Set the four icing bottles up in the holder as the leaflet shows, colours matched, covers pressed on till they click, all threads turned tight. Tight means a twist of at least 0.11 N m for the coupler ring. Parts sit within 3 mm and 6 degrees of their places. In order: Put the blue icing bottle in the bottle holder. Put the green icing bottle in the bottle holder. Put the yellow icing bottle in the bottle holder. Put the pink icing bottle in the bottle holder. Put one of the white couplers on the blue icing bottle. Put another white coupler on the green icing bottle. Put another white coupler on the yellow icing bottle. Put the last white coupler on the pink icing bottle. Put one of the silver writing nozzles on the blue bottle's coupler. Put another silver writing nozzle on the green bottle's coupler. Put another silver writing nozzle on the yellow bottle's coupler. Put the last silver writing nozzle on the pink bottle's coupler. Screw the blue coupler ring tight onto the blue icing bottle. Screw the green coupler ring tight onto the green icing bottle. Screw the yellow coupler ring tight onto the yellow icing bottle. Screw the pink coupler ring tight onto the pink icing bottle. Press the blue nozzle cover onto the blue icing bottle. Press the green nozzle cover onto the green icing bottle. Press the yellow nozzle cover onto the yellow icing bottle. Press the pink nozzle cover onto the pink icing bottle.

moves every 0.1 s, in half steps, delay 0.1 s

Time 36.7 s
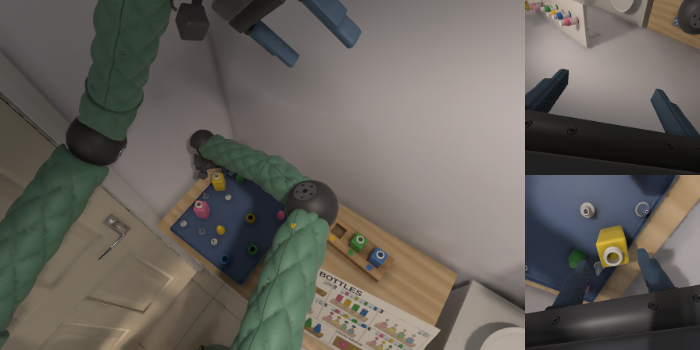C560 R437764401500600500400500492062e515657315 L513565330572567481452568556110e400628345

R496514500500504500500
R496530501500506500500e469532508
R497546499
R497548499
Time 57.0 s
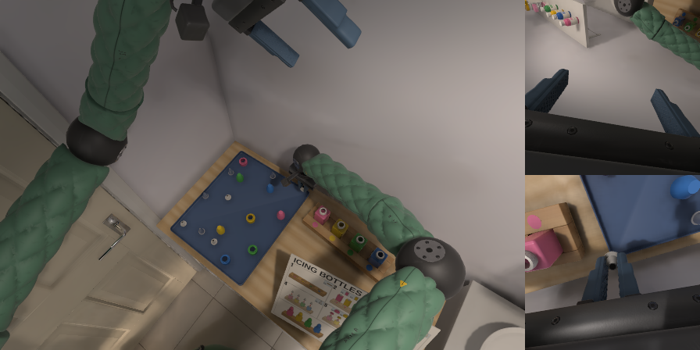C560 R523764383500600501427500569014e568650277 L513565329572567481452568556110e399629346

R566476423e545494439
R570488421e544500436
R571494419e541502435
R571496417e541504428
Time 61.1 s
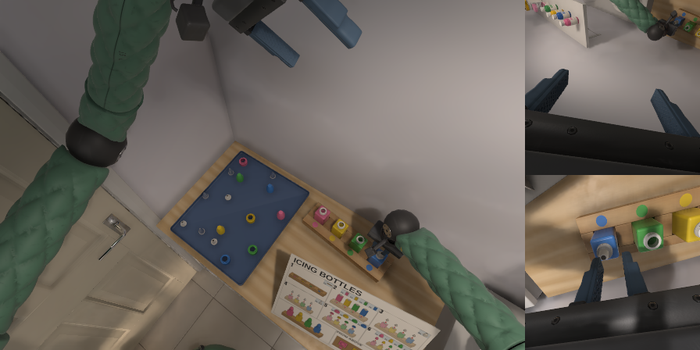C560 R577753321500600500427500569026e599642208 L513565329572567481452568556110e399629346

R399516548
R397518549
R402518547e474510598
R400518546
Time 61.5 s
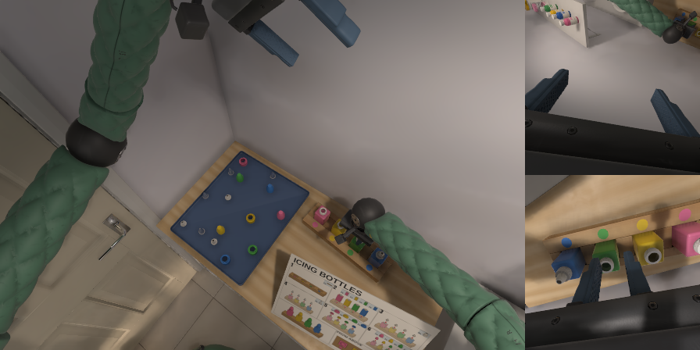C560 R557757331500600500427500569030e596642223 L513565330572567481452568556110e399629346

R398516546
R397518544
R399516548
R399518548e453518600
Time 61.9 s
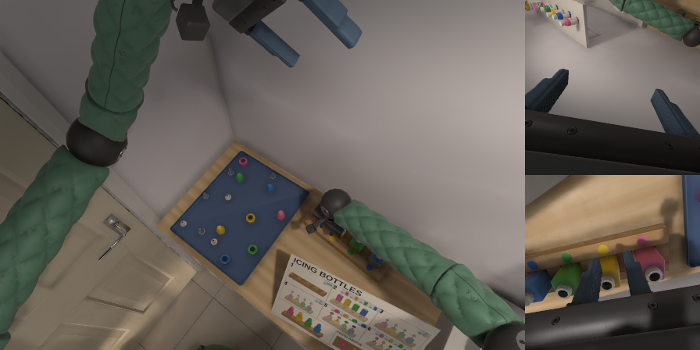C560 R537761341500600500428500569030e590644240 L513565329572567481452568556110e399629346

R399518548
R400518547
R400518547
R399516548
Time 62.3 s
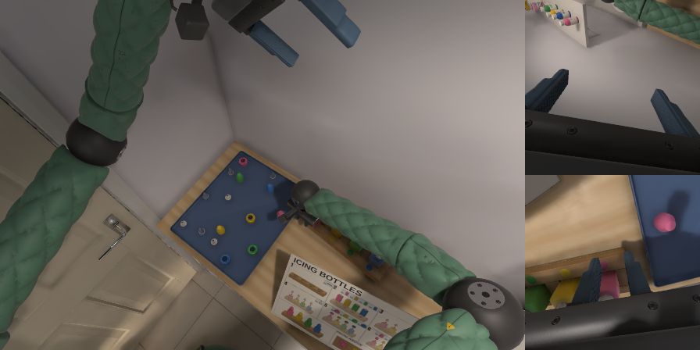C560 R513766353500600500427500569030e578649263 L513565330572567481452568556110e399629346

R400516546e437528585
R398518546e429528588
R400516547e427530582
R400516547e425536577
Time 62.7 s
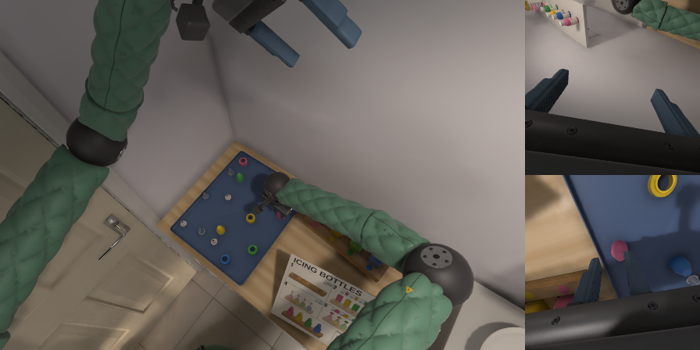C560 R496770362500600500428500569030e569652276 L513565330572567481452568556110e399629346

R399518548e418536577
R402520545e417534573
R399516548
R402516547
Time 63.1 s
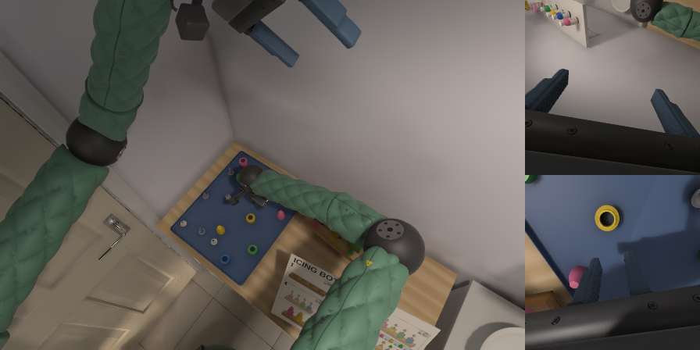C560 R475775372500600500428500569030e554657291 L513565330572567481452568556110e400629345

R402516545
R403518544
R415514540
R431512531
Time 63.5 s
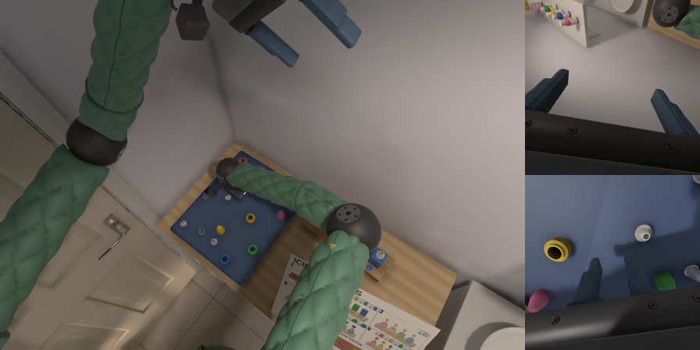C560 R455779382500600500427500569030e537663302 L513565330572567481452568556110e400629345

R449506522
R466502513
R485498506
hold
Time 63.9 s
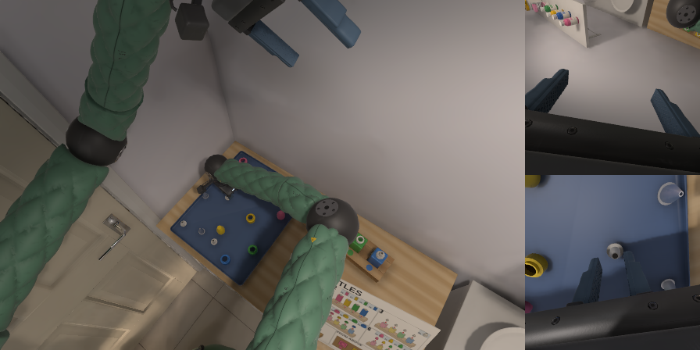C560 R446781387500600500428500569030e527666307 L513565330572567481452568556110e400629345

hold
hold
hold
hold
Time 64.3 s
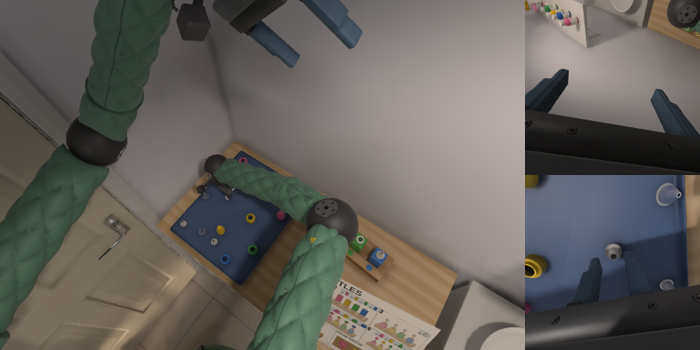C560 R446781387500600500427500569030e526666308 L514565330572567481452568556110e400629345

R497498497
R497500497
hold
hold
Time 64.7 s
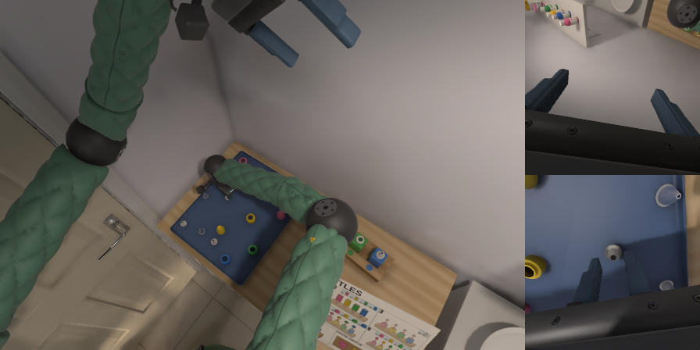C560 R446781387500600500427500569030e526666308 L513565330572567481452568556110e400629345

R497496499
hold
R497504499
R497518499
R497526499
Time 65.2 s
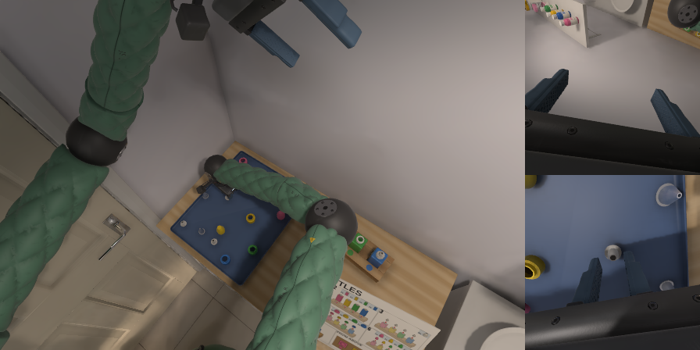C560 R446782387500600500427500569030e526667308 L513565330572567481452568556110e400629345

R497524499
R497516499
hold
hold
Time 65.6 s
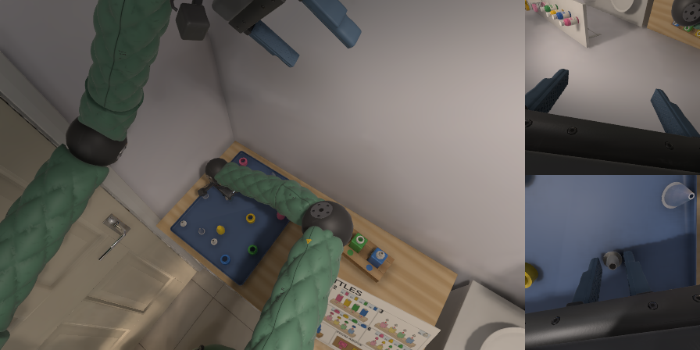C560 R446787387500600500427500569030e524670308 L513565330572567481452568556110e400629345

R499496498500500500470
hold
hold
hold
hold
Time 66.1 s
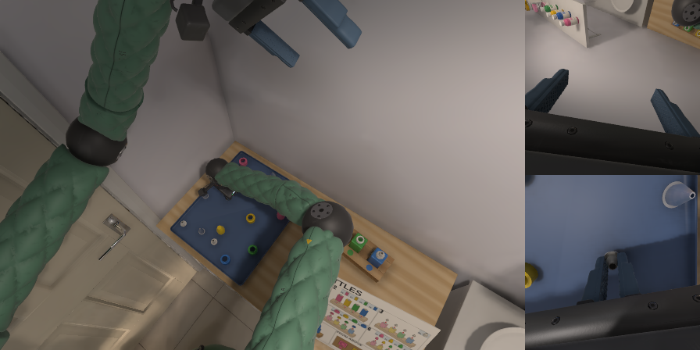C560 R446787387500600500427500569014e524670308 L513565329572567481452568556110e400629345

hold
R497494499
R502480495
R512464491
R541454480e535476486
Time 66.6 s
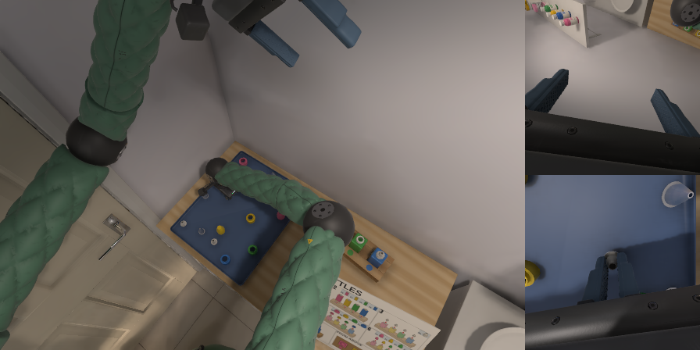C560 R447785387500600500427500569014e525670308 L513565330572567481452568556110e400629345

R570456466e558472473
R590464456e571478462
R598472453e572486455
R598474453e571486451
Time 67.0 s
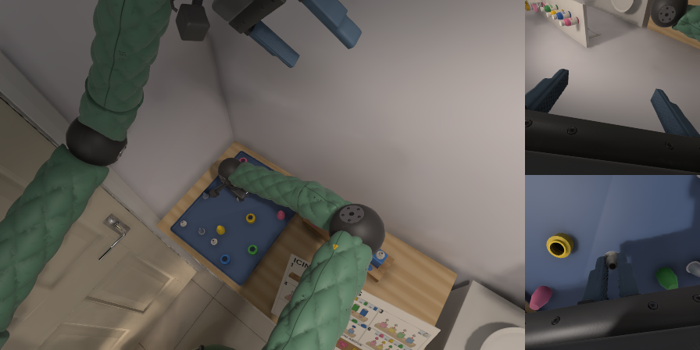C560 R462777380500600500427500569014e539662301 L514565329572567481452568556110e400629345

R600474453e568486450
R598474453e567486446
R594474455e562486446
R598472453
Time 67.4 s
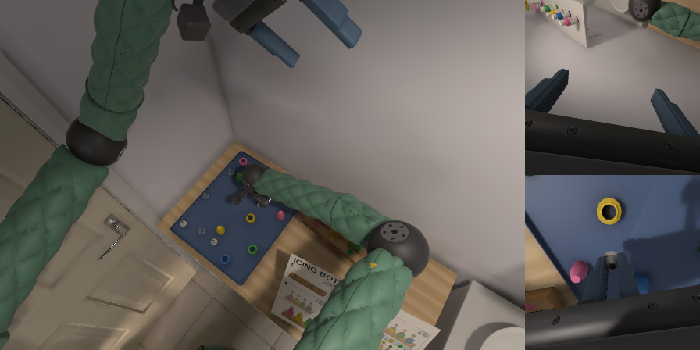C560 R483772370500600500427500569014e555656289 L514565330572567481452568556110e400629345

R598474453
R600474453
R600474453
R600472453e551484433
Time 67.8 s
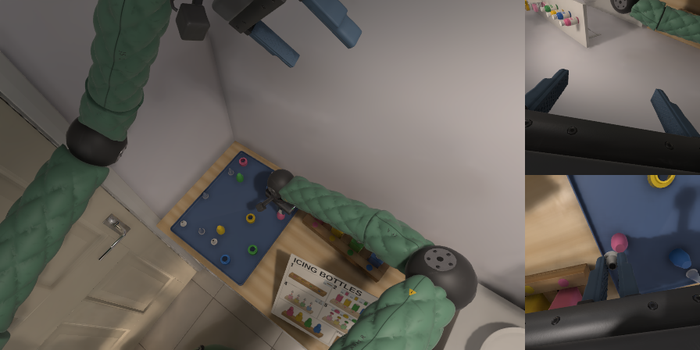C560 R504767361500600500427500569014e570651274 L514565329572567481452568556110e400629345

R598474453e545482435
R596474454e540488437
R596472454e541490430
R596472454e537490434
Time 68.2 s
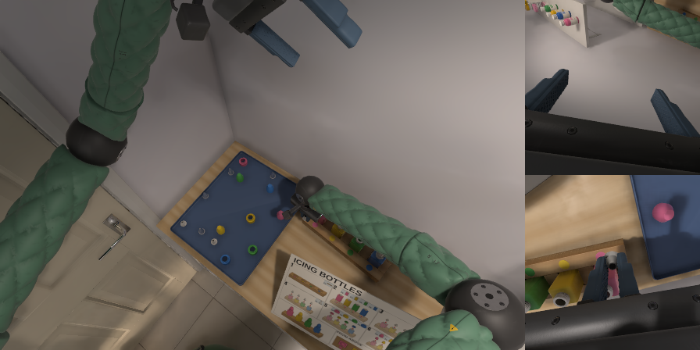C560 R525762351500600500427500569014e582647258 L514565330572567481452568556110e399629346

R598474453e532492434
R598470453
R599476451
R597480451
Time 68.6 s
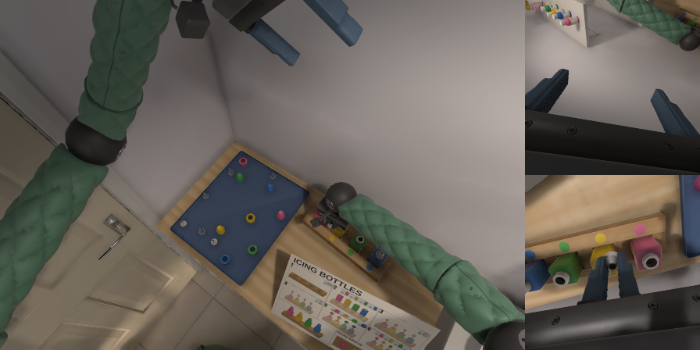C560 R548757341500600500427500569014e592643236 L514565329572567482452568556110e399629346

R595480457
R582494462
R565510468e506506478
R538520481
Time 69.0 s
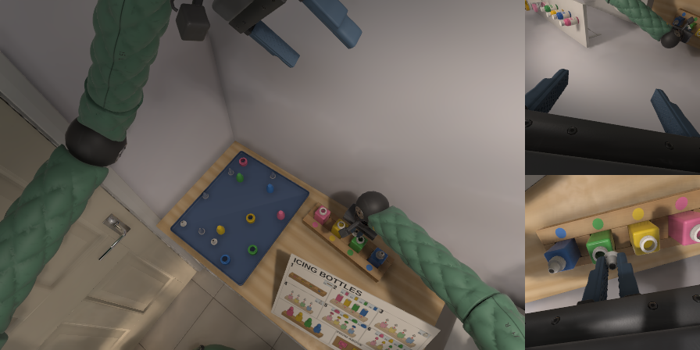C560 R564756334500600500427500569014e595643225 L514565329572567482452568556110e399629346

R516518492
R501510497
R497502497
hold
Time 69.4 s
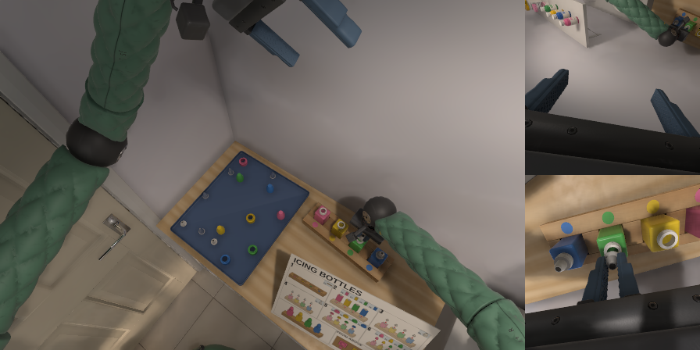C560 R568760332500600500427500569014e596643223 L513565330572567481452568556110e399629346

hold
R497504499
R497514499
R497518499
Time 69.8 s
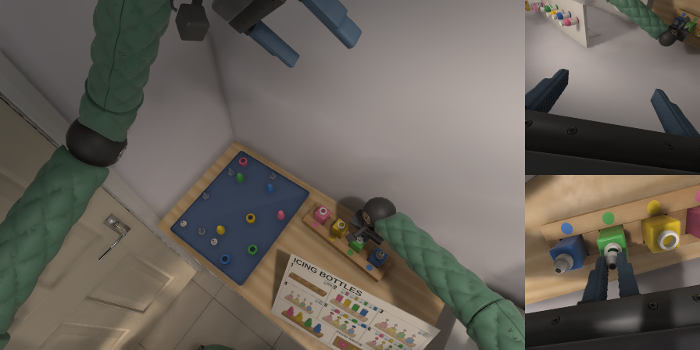C560 R568761332500600500427500569014e596643223 L513565329572567481452568556110e399629346

R497514499
R497512499
R497510499
hold
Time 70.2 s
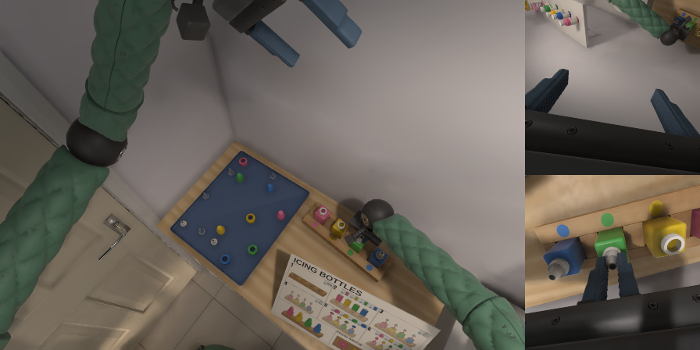C560 R568765332500600500427500569014e595645225 L514565330572567481452568556110e399629346

hold
hold
hold
R499498496500500500512
hold
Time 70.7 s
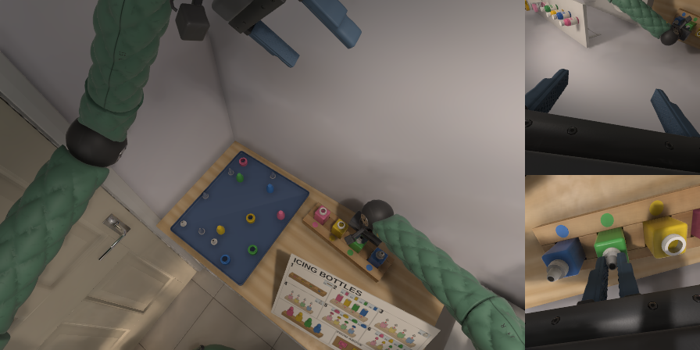C560 R568765332500600500427500569014e595645225 L513565329572567481452568556110e399629346

hold
hold
R496492500
R496476500
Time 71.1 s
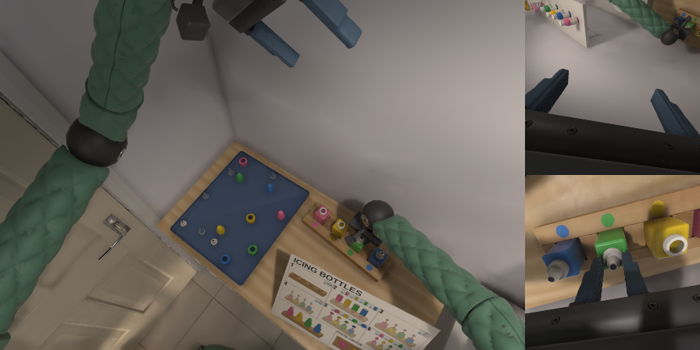C560 R568765332500600500427500569026e595646225 L514565330572567481452568556110e399629346

R489460500
R462448502e496488517
R430448508e492484533
R404466514
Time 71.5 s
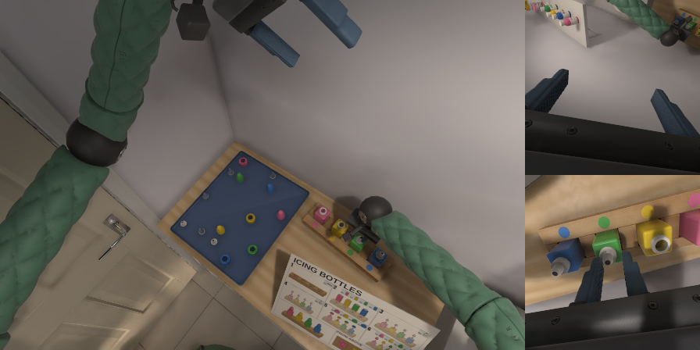C560 R563757333500600500427500569026e596643224 L514565329572567481452568556110e399629346

R390488515499500498504
R386496516
R386498516e473508575
R385496515e470506578
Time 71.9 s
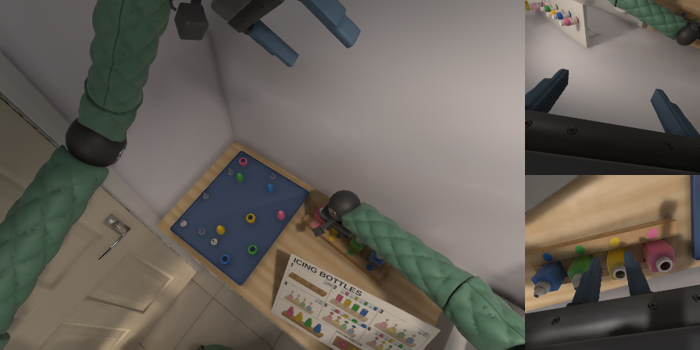C560 R541755336501600500427500569030e593642233 L513565330572567481452568556110e399629346

R385498513e466506582
R384500511e466514578
R387498514e463514577
R386508510e460518578
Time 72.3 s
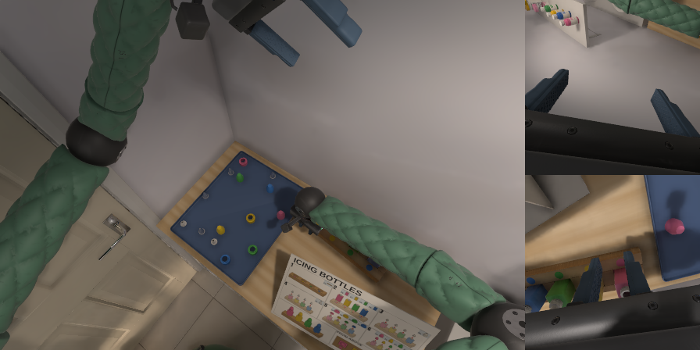C560 R518755340501600500428500569030e587642248 L513565329572567481452568556110e399629346

R388506509e454516580
R384516505e448526582
R387520501e450528575
R388524499e446530575
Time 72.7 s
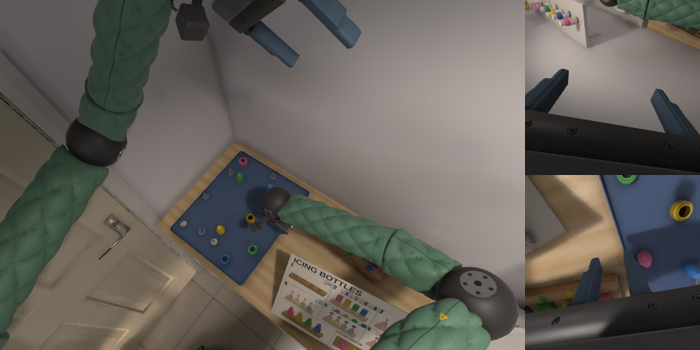C560 R495758342501600500427501569030e579645263 L513565330572567481452568556110e399629346

R387528497e441534575
R389530496e438542572
R389532496e436544568
R393534495e433544565
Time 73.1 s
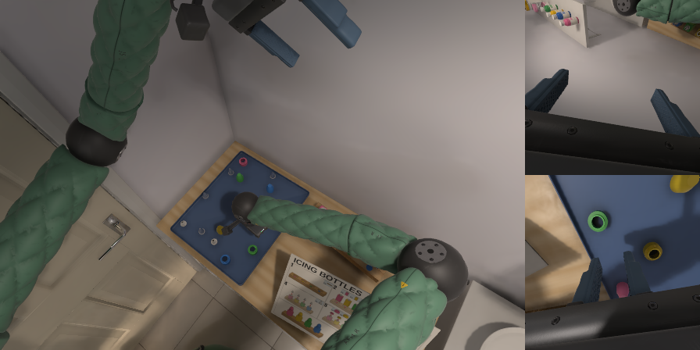C560 R472765341501600500428501569030e567651278 L513565330572567481452568556110e399629346

R393532495e432544561
R390534494e425544561
R393532495e424542558
R405528494e434540545
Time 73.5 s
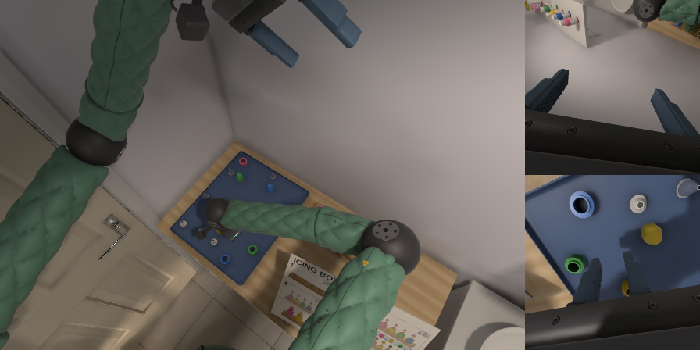C560 R450772341501600500427501569030e553659291 L513565330572567481452568556110e400629345

R421522495e442532538
R447514495e458524525
R464508497
R482502498
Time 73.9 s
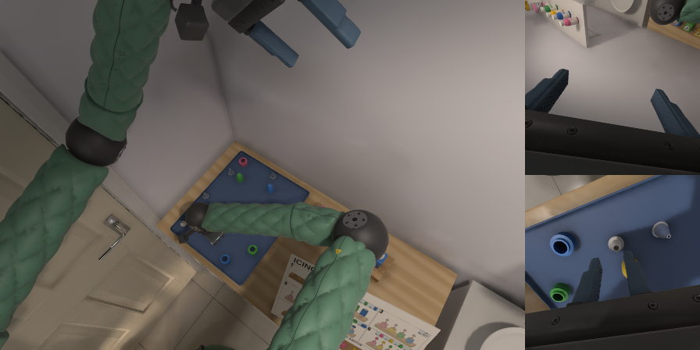C560 R436777340501600500428501569030e541665299 L513565330572567481452568556110e400629345

hold
hold
hold
R497510497
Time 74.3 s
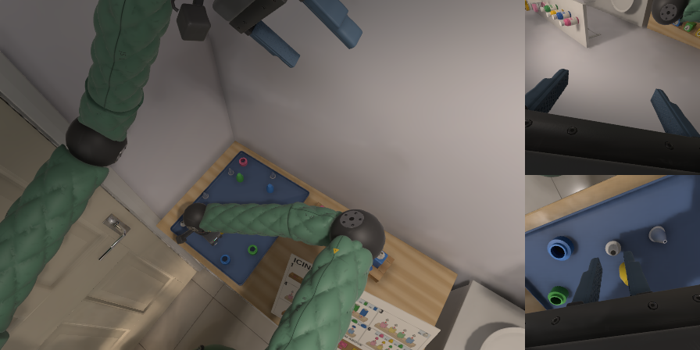C560 R435777340500600500427500569030e539666300 L514565329572567481452568556110e400629345

R495522498
R497534499
R497536499
R499530498
